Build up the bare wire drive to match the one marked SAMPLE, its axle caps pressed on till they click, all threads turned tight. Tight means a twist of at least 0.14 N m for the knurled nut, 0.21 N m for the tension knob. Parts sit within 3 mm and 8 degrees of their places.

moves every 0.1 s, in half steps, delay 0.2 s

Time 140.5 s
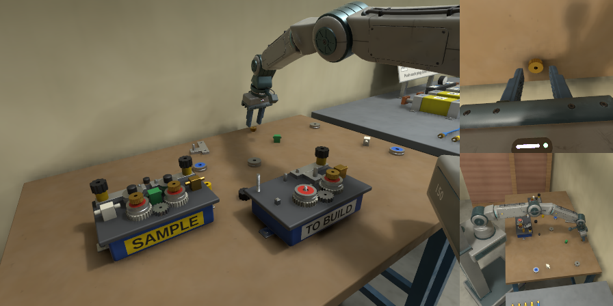C524 R519581495486596525414500449038e559502401

hold
R500514500
R500526500
R500528500
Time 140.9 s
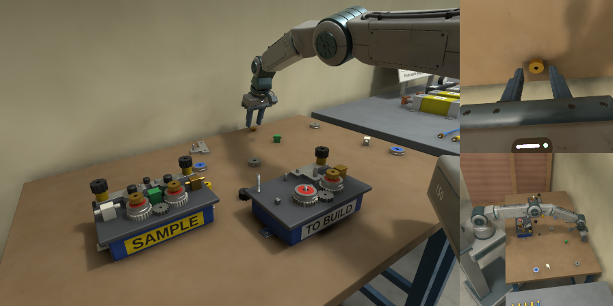C524 R519582495485595526414501449038e559503401

R497514501
R502504501
R502502501500502500500
R502500501
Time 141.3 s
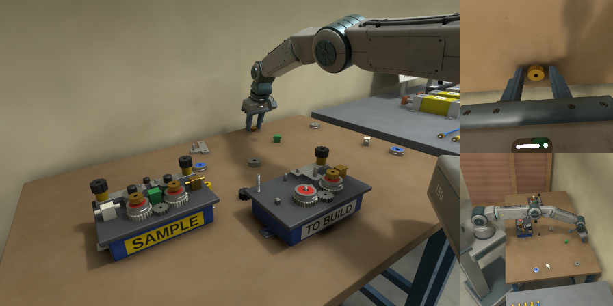C524 R519586495485596526414501449038e559506401

R500500500500500500462
hold
hold
hold
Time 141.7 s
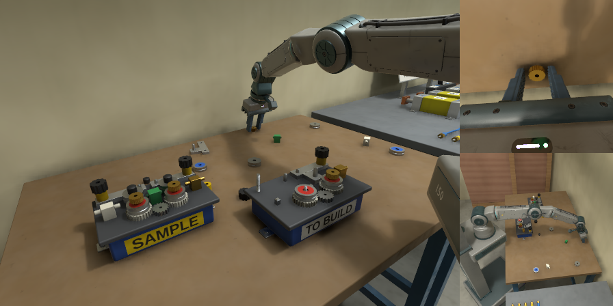C524 R519586495485595526414501450024e560506401

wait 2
R502476486500490500500
R501454466500478500500
R506448435500456500500
R508468408500438500500
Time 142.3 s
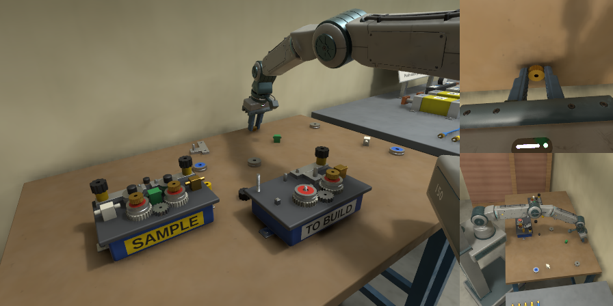C524 R520582493484595525417501444024e559497400

R512480390498424499500
R514480375498414499500
R515478367498408499500
R516478365498406499500e554422479
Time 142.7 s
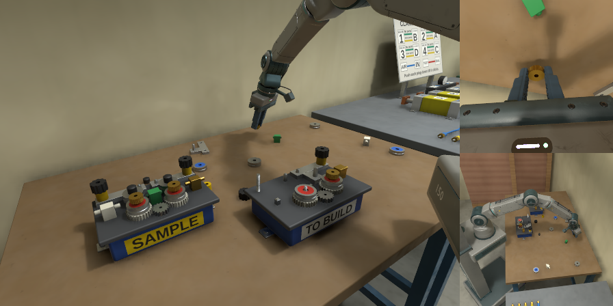C524 R521576472474596514455501411024e566472395

R516478365498406499500e546434478
R516480365498406499500
R516478365498406499500
R517480366498406499500
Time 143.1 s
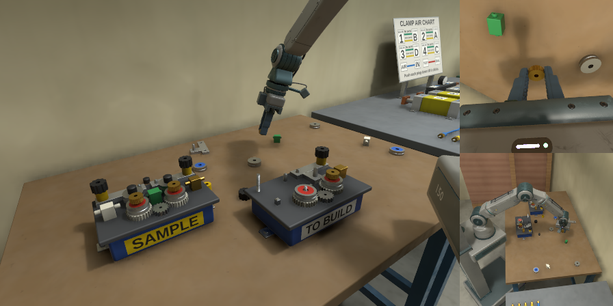C524 R524572444471596496519502402024e576457391

R515480367498406499500
R517480368498406499500
R517478368498408499500
R517478366498408499500
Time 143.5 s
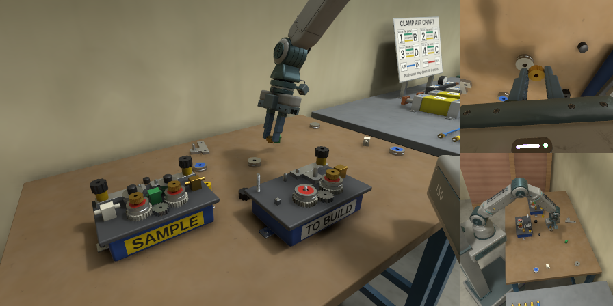C524 R526568417480596480575502434024e581448385

R518480369499408497500
R517480368499406497500
R516478370499406497500
R516478370498406499500
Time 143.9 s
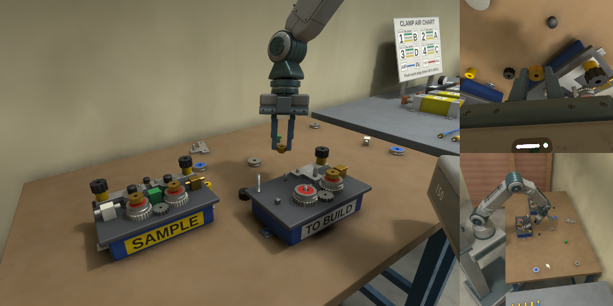C524 R529563390498596472600501493024e580441377

R517480373498410499500
R515482376500414500500
R512492401500430500500
R507506438500456500500
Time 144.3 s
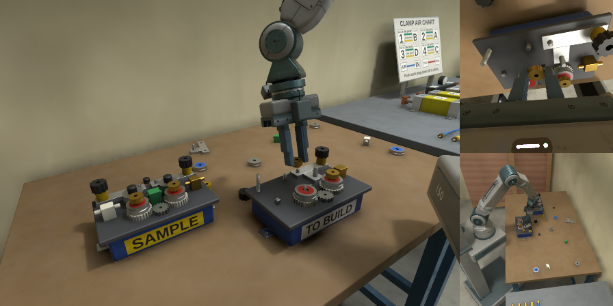C524 R532559364515596476584500555024e577434367

R503514473498480499500
hold
hold
hold
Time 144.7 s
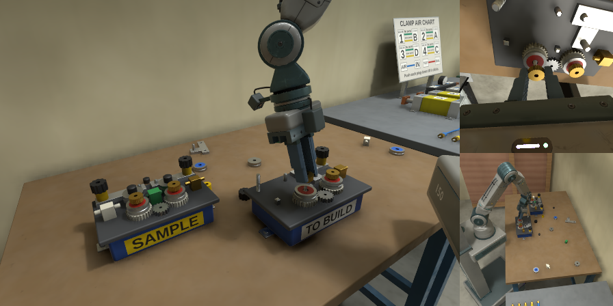C524 R533561356520596480570500571024e574434365

R500508500
R498518499
R499520497
R500516500
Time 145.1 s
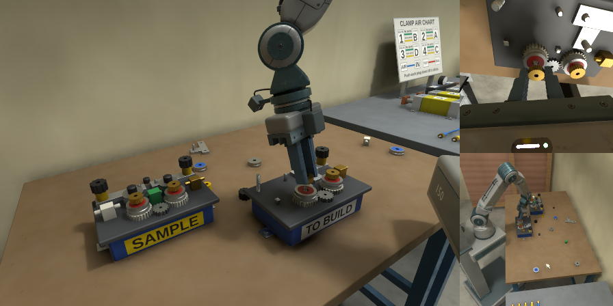C524 R533562355520596480571500571024e573435366

hold
R500504500
hold
hold
R500504500500500500510
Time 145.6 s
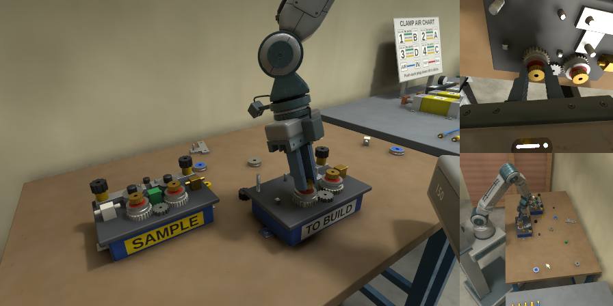C524 R533564355520596480571500571024e572436367

R500504500500500500506
hold
hold
R500498500505484504500
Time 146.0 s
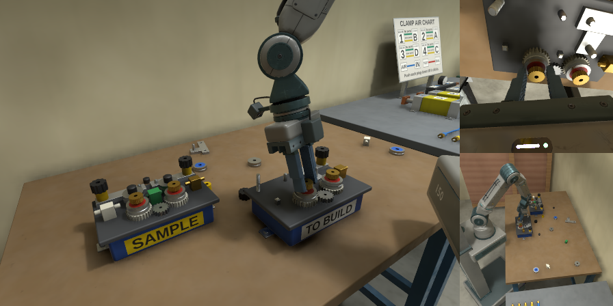C524 R533565355520596480571500571030e571436367

R499498502510454513500
R500498500513432521500
R500500500511424524500
R499500502508422527500
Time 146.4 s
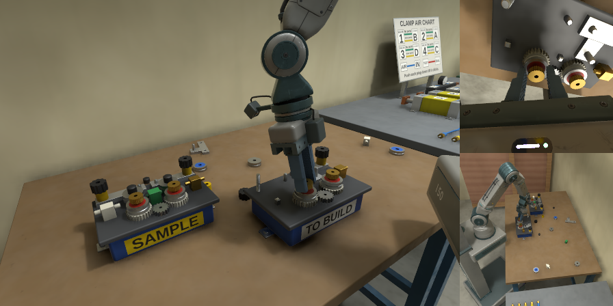C524 R533565355517598490549500587030e572434363

R497502501505422528500e540492513
R499500502503440523500e542502529
R499500502502470512500
R499500502500492504470
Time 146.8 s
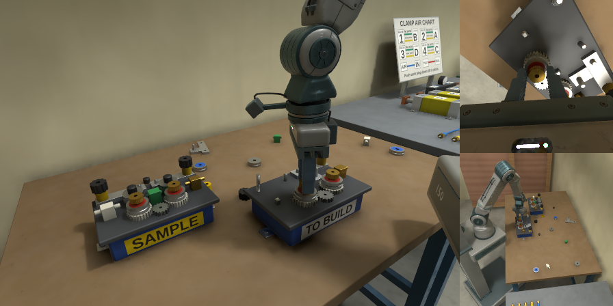C524 R532565355501600500500500600030e578432364

hold
R500500500
hold
hold
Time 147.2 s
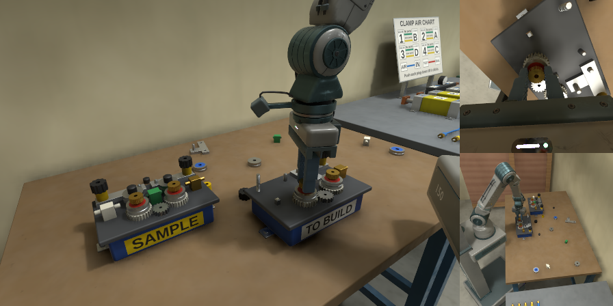C524 R532565356499600500496500600024e579432365

hold
R500500500500550500500
R500500500500600500500
R501500498501626498500
R501500498500626500500
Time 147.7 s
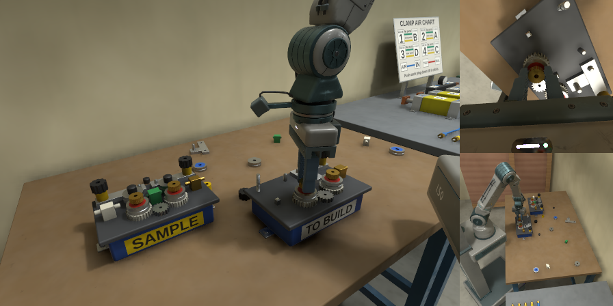C524 R532565356499600500518500598024e578430361

R501500498500626500500
R501500498500626500500
R501500498498626499500
R501500498498628499500
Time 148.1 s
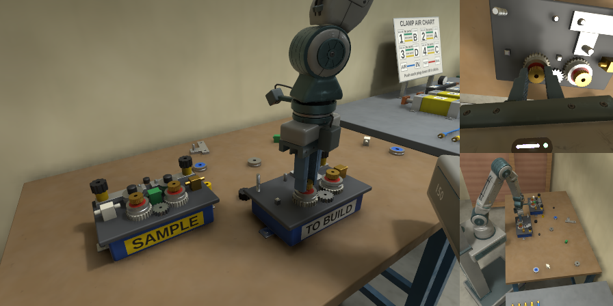C524 R532565356499600500588500548024e573428353

R501500498500628500500
R501500498500626500500
R501500498500626500500
R501500498498626499500
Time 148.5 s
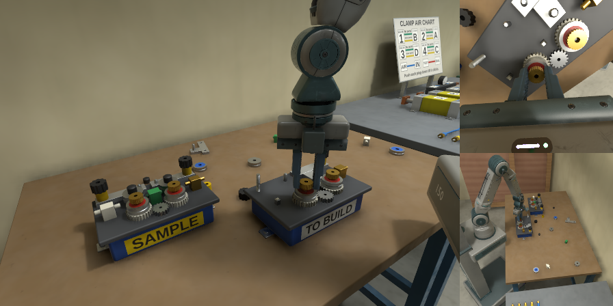C524 R532565356499600501592501462024e570427346

R501500498500626500500
R501500498500628500500
R500500500500628500500
R500500500500626500500
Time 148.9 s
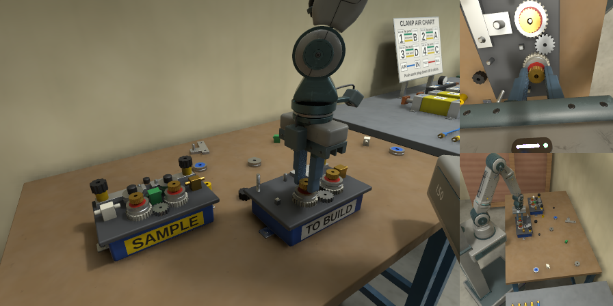C524 R532565356499600501528501404024e566426340

R500500500500626500500
R500500500500626500500
R500500500500626500500
R500500500500626500500
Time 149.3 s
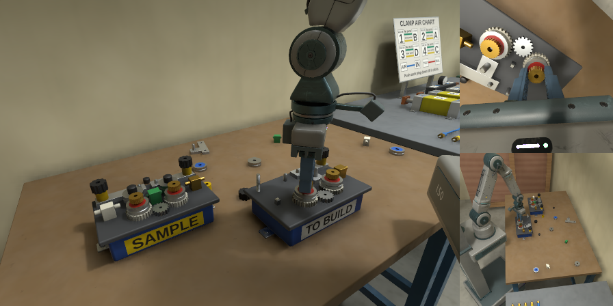C524 R532565356500600501443501418024e563426334

R500502500500628500500
R500502500500628500500
R502502501500626500500
R502502501500626500500
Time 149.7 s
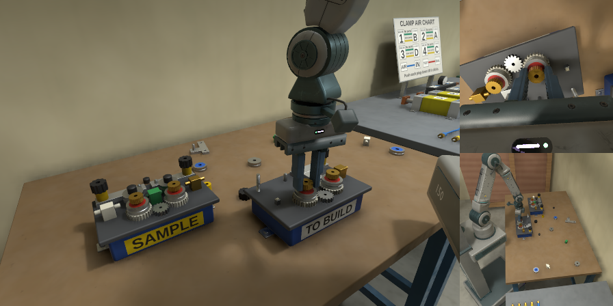C524 R532565356500600501400500494024e559427328

R502502501500626500500
R502502501500626500500
R502502501502626501500
R502502501501626498500
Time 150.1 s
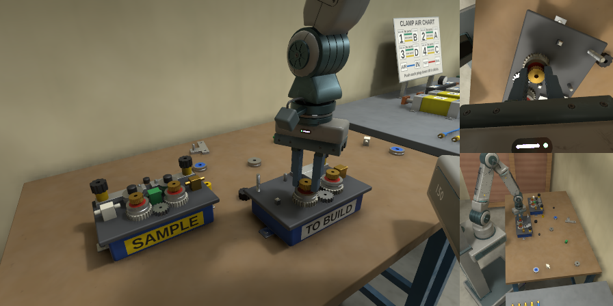C524 R532565356500600500432500574024e556428321

R502502501501626498500
R502502501501618498500
R502502501500578500500
R502502501500532500510
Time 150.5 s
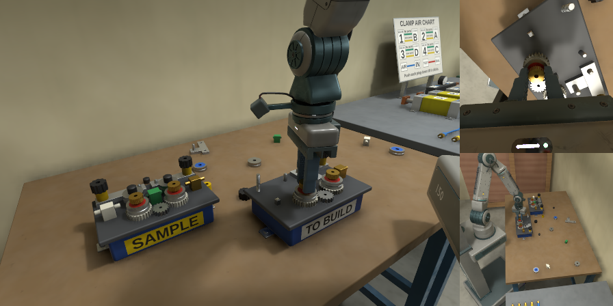C524 R532565356500600500514500599024e551431313

R502502501500504500506
hold
hold
R500500500500492500500
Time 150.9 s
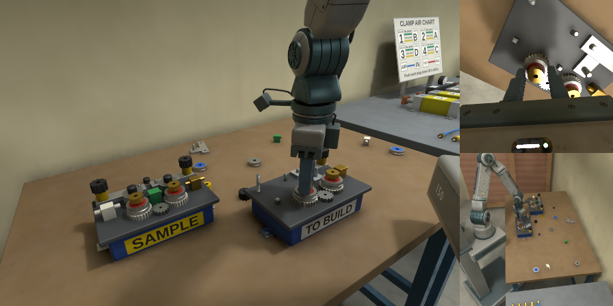C524 R533565356500600500537500593030e550432312

R500500500500450500500
R500500500500404500500
R500500500500378500500
R500500500500374500500
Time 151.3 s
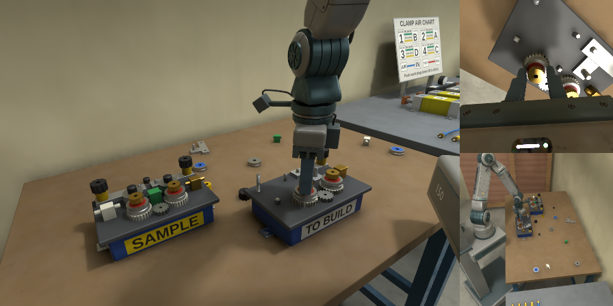C524 R533565356500600500516500599030e552431315

R500498500500374500500
R500498500500374500500
R500500500500374500500
R500500500500374500500
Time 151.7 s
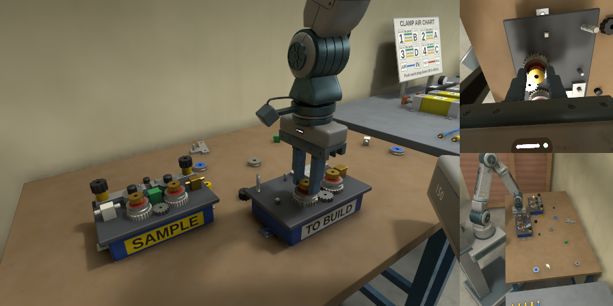C524 R532565356500600501434499575030e556428322

R500500500500374500500
R500500500500374500500
R500500500498374499500
R500500500498372499500
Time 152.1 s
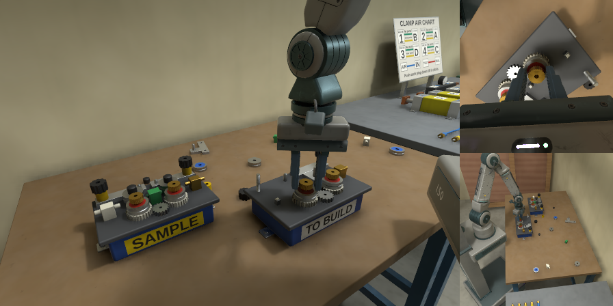C524 R532565356500600501400500495030e560427329

R502500501500374500500
R502500501500374500500
R500500500500374500500
R497500501500374500500
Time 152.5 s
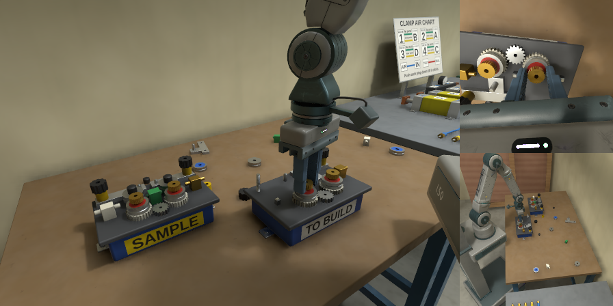C524 R533565356500600501441500419030e564426336

R498500499500374500500
R501500498500374500500
R500500500500374500500
R500500500500374500500
